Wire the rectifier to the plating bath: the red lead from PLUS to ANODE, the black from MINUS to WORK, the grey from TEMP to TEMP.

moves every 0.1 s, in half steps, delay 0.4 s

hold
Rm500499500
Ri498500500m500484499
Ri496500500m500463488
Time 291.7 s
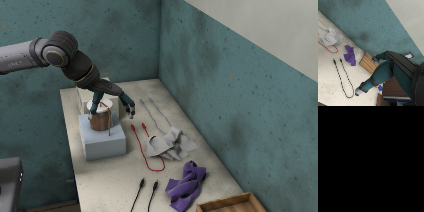C530 R473618444500600500597500523081t513490603i518589604m503590605e379602454

Ri496500500m501453468
Ri497500500m502464463
Rm501483472
hold
Rm500498494
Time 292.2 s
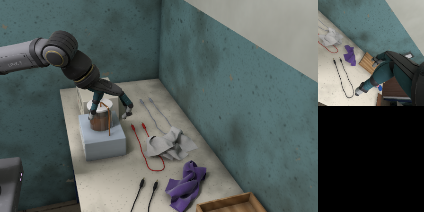C530 R473618444500600500597500523074t513490603i515589604m503563600e379602454

Rm500500496
R502496499
R502484499e500486500
R502468499e500468500
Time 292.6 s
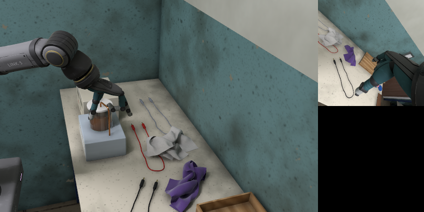C530 R473618444500600500597500523061t513490603i513589604m505536566e379602454

R500450500e500452500
R500436500e504446500
R500434500e504446500
R502438499e504446500
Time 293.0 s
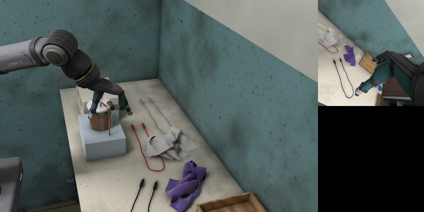C530 R473617444500600500597500523061t513489603i513589604m505537562e380602454

R502442499e502444499
R502442499e500444500
R502444499e500442500
R502442499e500442500
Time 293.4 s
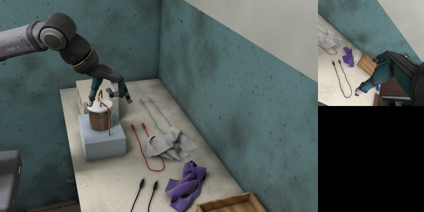C530 R473607444500600500597500523061t513489603i513589604m505537562e380594454

R502444499e500442500
R500444500e500442500
R500450500e496442500
R500462500e492446501
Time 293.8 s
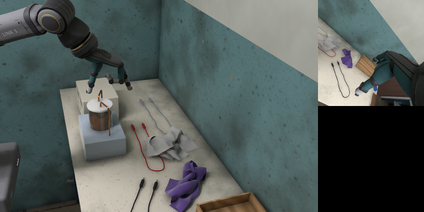C530 R473599444500600500597500523061t513489603i513589604m505537562e380586454

hold
hold
hold
hold
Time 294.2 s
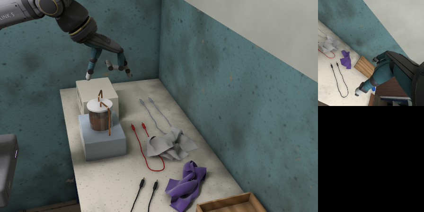C530 R473589444500600500597500523061t513489603i513589604m505537562e380576454

B502500500
B510499502
B523496506
B538494510
B550493513
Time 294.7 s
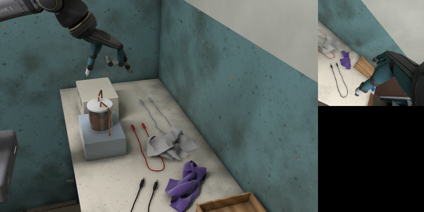C530 R473587444500600500597500523061t513489603i513589604m505537562e379572454

B558492515
B562491516
B563491515
B559491514
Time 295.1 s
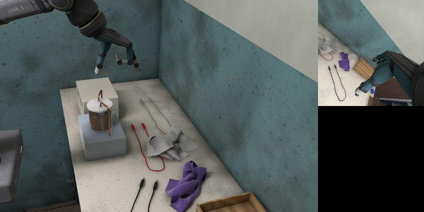C530 R481587446500600500597500524061t513489603i513589604m505537562e388572455

B551492513
B540494510
B526497507
hold
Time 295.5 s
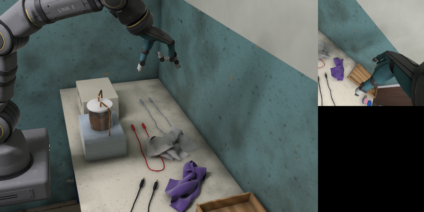C530 R506587454500600500596500528061t513489603i513589604m505537562e412572459

hold
hold
hold
hold
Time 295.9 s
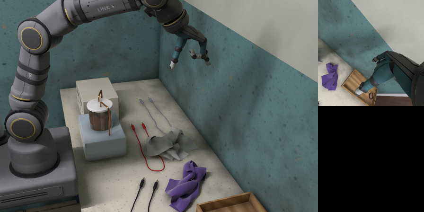C530 R524588461500600500595500531061t513489603i513589604m505537562e429572462

hold
hold
hold
R503506512496492502500
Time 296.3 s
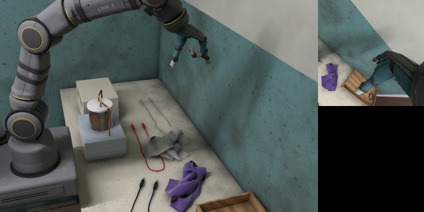C530 R524587461500600500595500531061t513489603i513589604m505537562e429572463

R507522538489476505500
R512544580481450510500
R514570625471420514500
R508594666464390517500
R494612700462362518500e574534536
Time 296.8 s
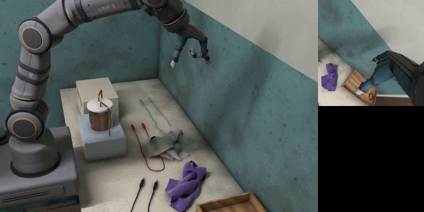C530 R524587461500600500595500531061t513489603i513589604m505537562e429572463

R474624724466338517500e582546544
R449630737477318516500e584556549
R421626738493306514500e581566559
R398616730509300511500e578572565
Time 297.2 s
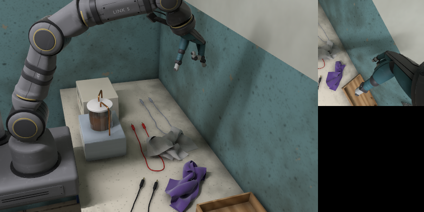C530 R525595473496599488582510556061t513489603i513589604m505537562e436574466

R380600714527302512500e568580567
R371582692542310512500e559582566
R368564665556326515500e548582562
R375546636563348516500e537576556
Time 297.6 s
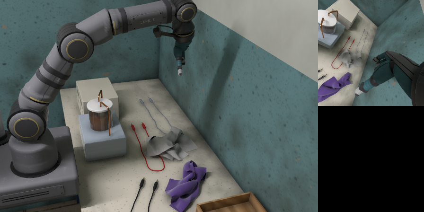C530 R519617513510595470494530595061t513489603i513589604m505537562e449582474

R389530606566372518500e529568548
R410518580562396517500e520560542
R430510556552422515500e513548531
R454504535538448512500e508534523
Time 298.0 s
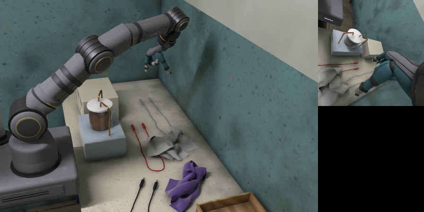C530 R500632547518598506411514543061t513489603i513589604m505537562e459595484

R473500518523470508500e503520512
hold
hold
hold
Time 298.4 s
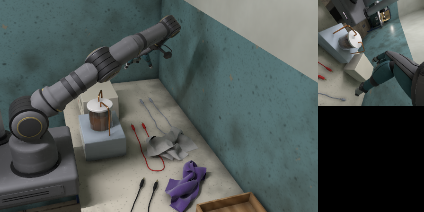C530 R483636563493590543402501483061t513489603i513589604m505537562e462605491

hold
hold
hold
R503498497
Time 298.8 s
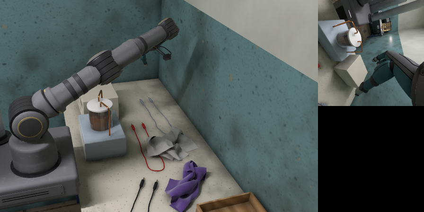C530 R479636566484585550405500470061t513489603i513589604m505537562e463607493

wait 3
R499500498
R499514498t500506501i500495501
R499532498t500509500i499490498
R501564497t500512495i500488494
R501592497t500513489i500487487
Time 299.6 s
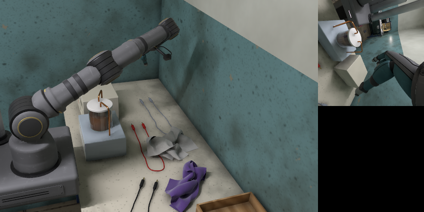C530 R480636566484585550405500470061t513489603i513589604m505537562e463607493

R501614497t500511488i500489489
R501626497t500511491i500490493
R498630496t501511495i501490498
R498630496499500498500t501509498i501495499
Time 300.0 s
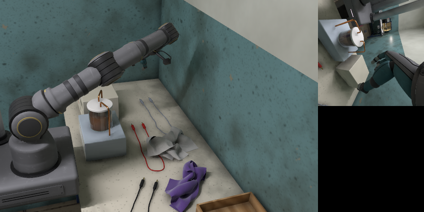C530 R480642566484585550405500470043t513501602i513576601m505537562e464607492

R499630498t501505499i501495500
R501630497i500496500
R501630497i500497500
R499624498t500501500
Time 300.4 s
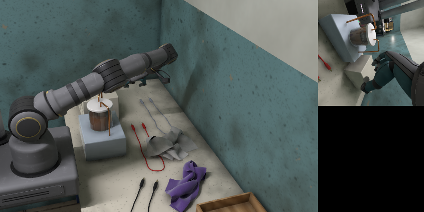C530 R480662566484585550405499470022t513515591i513563592m505537562e467612489

R499612498t499499500i500499500
R499594498t500502499i501496499m500500499
R501568497t500502500i500499500m501500500
R499546498i500498499
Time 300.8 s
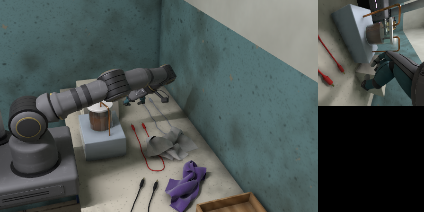C530 R480683566484585550405500470017t514518590i514559592m505537562e470620489

Ri499502500
hold
R501502497
hold
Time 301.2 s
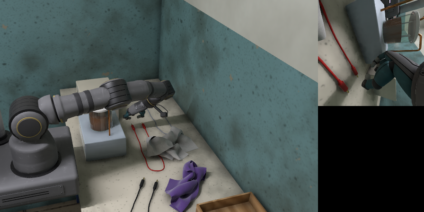C530 R480698566484585550405500470014t514520590i514557591m505536562e470629492

hold
hold
R499510503
R499522507t500503499i500498499
R498538510t500501500i500499500
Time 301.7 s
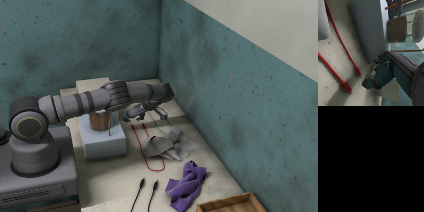C530 R479700566484585550405500470014t514521591i514558591m506537562e470630492

R498544512t500503499i500497499m500500499
R498544510t501506498i501494498m500500497
R498540505t500499501i500500501m499500500
R499532503t500498501
R500526500499500498500
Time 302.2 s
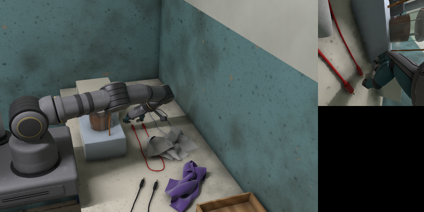C530 R479703567484585550405500470012t514522590i514557591m506537562e470633494

Rm500500501
hold
hold
Rt500503500i500498500
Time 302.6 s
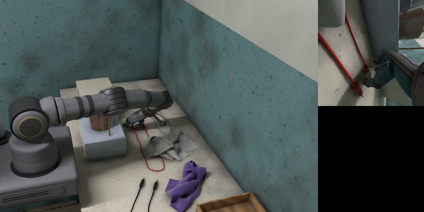C530 R479710568484585550405500470010t514523590i515556591m505536561e468638496

Rt501505500i501495500
hold
hold
Ri500496501
Rt500501500i500496501
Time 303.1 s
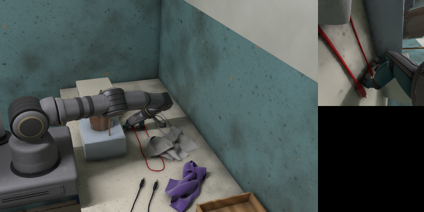C530 R479711568485586549405500470012t514522590i514557591m505536562e468640497

Rt500502500i500496500
Rt500502500i501495500
Rt500499500i500499500
Rt501502499i501497499m500500499
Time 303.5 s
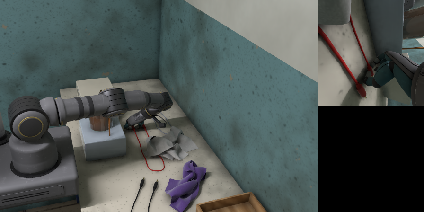C530 R479711568485586549405501470005t515527590i515552591m505536562e468640497

Rt501506497i501494497m500500497
Rt501508496i501492496
Rm500500497
Rt501509496m500500497
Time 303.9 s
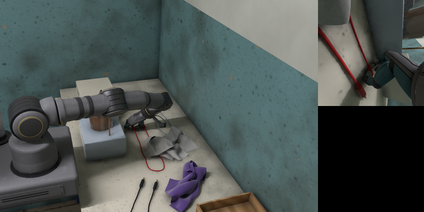C530 R479711568485586549405501470003t514528590i515549591m505536562e468639497

hold
Ri502492496m500500497
hold
hold
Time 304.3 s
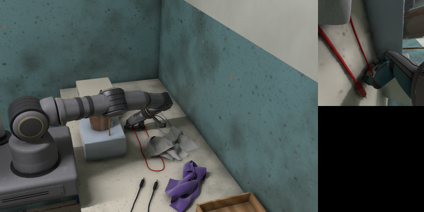C530 R479711568485586549405501470002t515528590i515549591m505536559e468640497

R501488497m500500498
R502474499
R499454503500504500500
R496436510502508499500t501505498i500494498m500501498
R492420523501516497500t501503499i499497499
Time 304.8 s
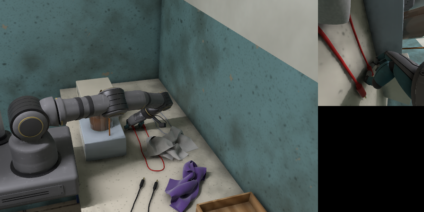C530 R479711568485586549405501470001t515529590i517549591m505536556e468639497

R491406534500522496500m500501499
R486396543499528494500
R485392546501530491500m500500501
R482392551501532491500
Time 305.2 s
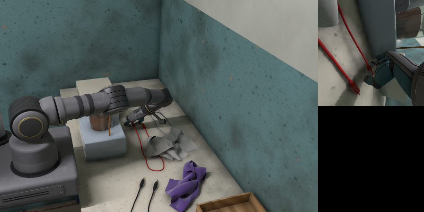C530 R479706569486586550404501471001t515529590i517548591m505537554e469635495

R481396558501534491500
R479406568499536492500
R473418579499536492500
R467440590498536490500
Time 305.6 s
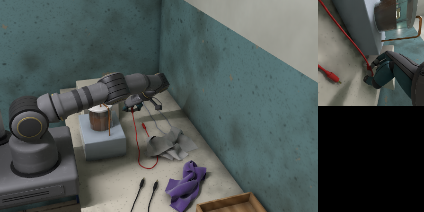C530 R477690575496586551401504485002t515528590i515549591m505538553e469623493

R456462597498536490500i501496498
R436482586498538490500t500504498i501495497
R414492565498540490500t500505498i501494497m500500499
R396496537498540490500t500506497
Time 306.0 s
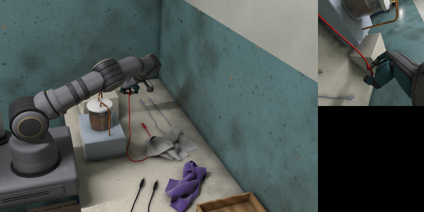C530 R474675585510586549401509504002t515528590i515549591m505538553e465613494

R386498514496538491500t500507496i501493496
R382498498497536493500t501508496i502492496
R380498488495534493500t501507497i501493496
R380498484495532493500t501508497i501492496
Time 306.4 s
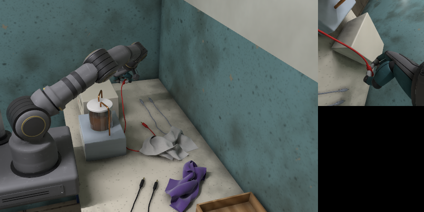C530 R466671600524586544404515524002t515528590i515548591m505538553e457608502

R381498481495532493500
R382498483495532493500
R382498483494534496500t501508496
R381496485494534496500t501507497i501493496
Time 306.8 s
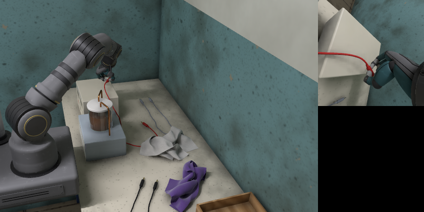C530 R448671601537586536412520542002t515529590i516548591m505538553e447596502

R382496487494534496500
R381496496493536494500t502508496i502492495
R384500508493536494500t502507497i502493496
R398512530493538494500t502508496i502492495
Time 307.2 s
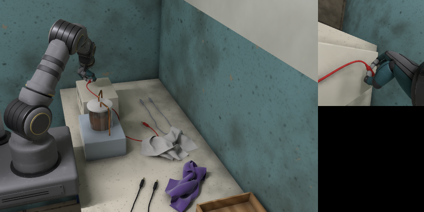C530 R429671598546585526421525557002t515529590i515548591m505538553e431587504

R416532549491538495500t501506497i500494496
R440560554491538495500t501505498i500494497
R458586548491536495500t501504498i500495497
R471602539492534497500t501506498
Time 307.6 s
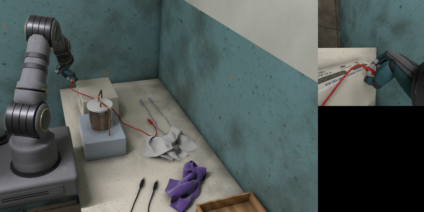C530 R410671597552585513434529569001t515529590i516548591m505538553e413585506

R478610531492534497500t501507497i501494496
R485606526495530498500i502493496
R493596520496524500500t502508497i502492496
R502572514497516499500t502509496i502491495
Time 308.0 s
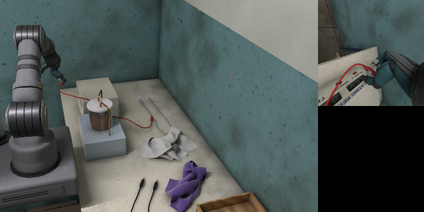C530 R399678604555583498451535580002t515529590i515548591m505538553e401596516

R510548509
R511526506t501506498i499494497
Rt501503499i498496498
hold
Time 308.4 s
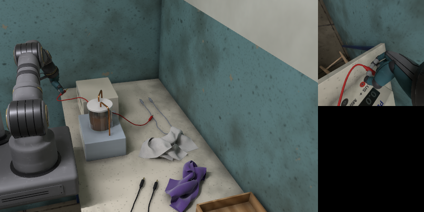C530 R396693608555582486464539585001t514529590i516548591m505538553e396614524

Rt502504499m500500501
hold
R501498497
hold
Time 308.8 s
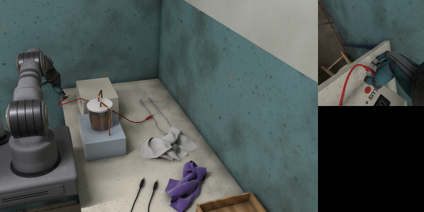C530 R396701610555582482469540586001t514529590i516548592m505538553e396622526

hold
hold
hold
hold
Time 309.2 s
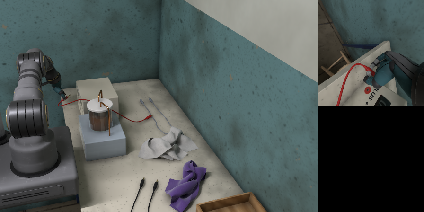C530 R397702610555582482469540586002t515528591i515548592m505537553e396622526

hold
hold
hold
hold
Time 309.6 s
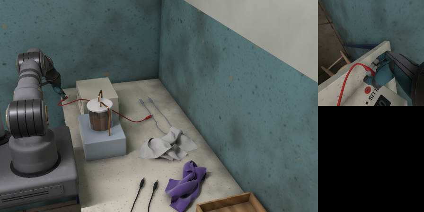C530 R397702610555582482469540586002t515528591i515548592m505537553e396621526

hold
hold
hold
hold
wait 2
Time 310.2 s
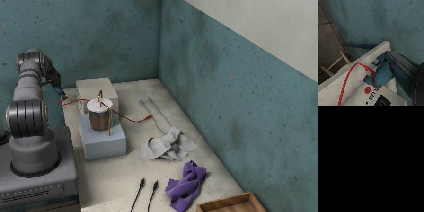C530 R397702610555582482469540586002t516528591i515548592m505537553e396621526

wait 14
R508502494499504507500
R515506489497508512500t500504498
R527512482494512522500
R535516474493516529500
R537516474492518532500
R533514475492516527500
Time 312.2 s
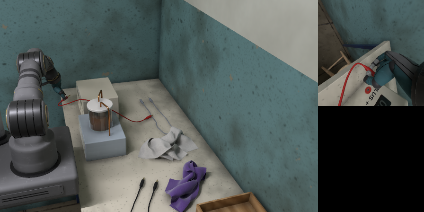C530 R397702610553583481469540586002t516528591i515548592m505537553e396621526

R526510485495512519500
R520506491
R514502496
hold
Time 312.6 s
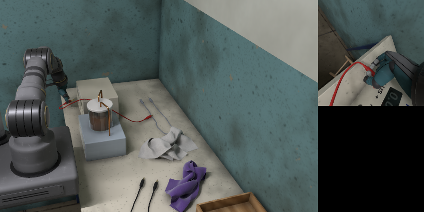C530 R401705606539588474471539587002t515528590i515548592m505537553e402618526

hold
hold
R504498500497500503500
R505496502496500506500
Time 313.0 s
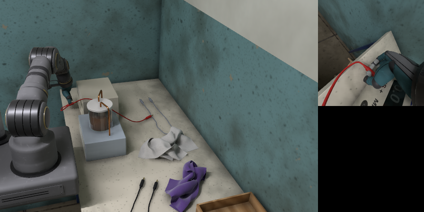C530 R404706605532590471472538588002t515528590i515548592m505537553e407617526

R510494502
R512494503
R510492504500500500500
R509490505500498496500
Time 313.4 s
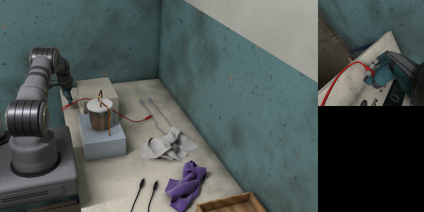C530 R404706605532590471472538588002t515528590i515548592m505537553e407617527

R507490506501498493500
R506490504503496492500
hold
hold
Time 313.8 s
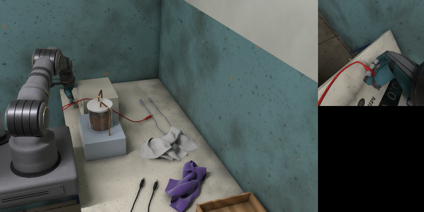C530 R406705605530590469471539587002t515528590i515548592m505537553e409619527

Rt499505498i501495497
Ri501494497
Rt500507497i502493496
Rm500500499
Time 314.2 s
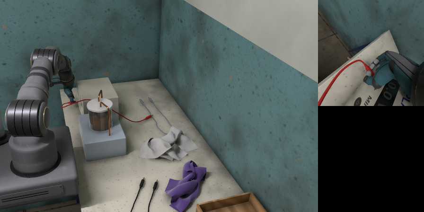C530 R406704606534590471471539587002t515528590i515548592m505537553e408619527

R506500499501500497500t500509496i501491494
R506500499502498495500t500508497i501492495
R509500501502496490500t500507497i501493496
R512498502503494488500t500508496i502492495
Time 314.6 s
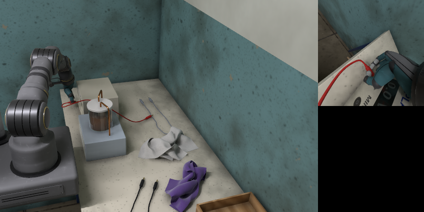C530 R406704606534590471471539587002t515528590i516548592m505538553e408618527

R512498502503494488500t500509496i501491495
R509498501504496490500
Rt500505498i501495497
R504498498t500499500i501500500
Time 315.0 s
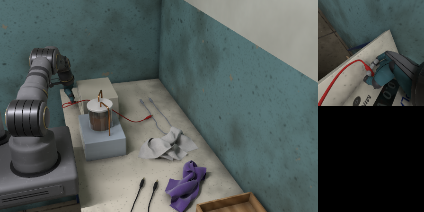C530 R407704606537589472471539587002t515528590i516548592m505537552e407618527

Ri500501500
R501498497t500498500i500502500
R497500497t500498500i500502500
R489500494t500497500i500503500
